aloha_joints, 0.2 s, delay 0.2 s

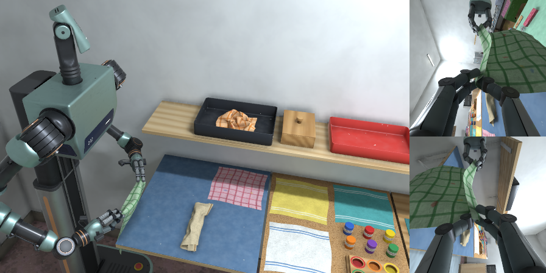R joints -51 19 109 123 -57 -121, 219 -116 909, 50 87 -6, 13 0 99, 0, tips 0 -7 146, 12 4 148, -12 1 146. L joints -51 16 110 120 -58 -119, 217 102 909, 49 -87 -6, -12 0 -99, 0, tips 0 5 146, 12 -3 147, -12 -2 147. Torso joints 781. Base. Camera 754 -1015 1975, -18 80 -56, 97 23 2
[-0.890, 0.286, 1.920, 2.087, -1.008, -2.081, 0.00, 0.000, 0.005, 0.146, 0.012, -0.003, 0.147, -0.012, -0.002, 0.147, -0.890, 0.340, 1.908, 2.155, -0.998, -2.104, 0.00, 0.000, -0.007, 0.146, 0.012, 0.004, 0.148, -0.012, 0.001, 0.146, 0.781, 0.000, 0.000, 0.000]

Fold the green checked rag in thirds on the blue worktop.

[-0.917, 0.330, 2.023, 2.153, -0.980, -2.161, 0.00, 0.000, -0.012, 0.136, 0.012, 0.009, 0.140, -0.012, 0.013, 0.140, -0.920, 0.393, 2.016, 2.225, -0.958, -2.185, 0.00, 0.000, 0.010, 0.136, 0.012, -0.011, 0.140, -0.012, -0.010, 0.140, 0.781, 0.000, 0.000, 0.000]
